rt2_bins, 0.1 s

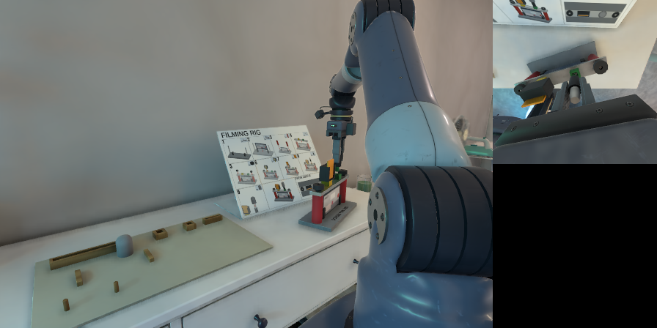R 474 -415 1094, 1 1 -100, 28 -96 -1, 22. Base. Camera -45 331 1263, 79 -58 -21, -59 -80 -1

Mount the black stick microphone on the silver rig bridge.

0 128 128 126 127 128 129 228 128 128 128
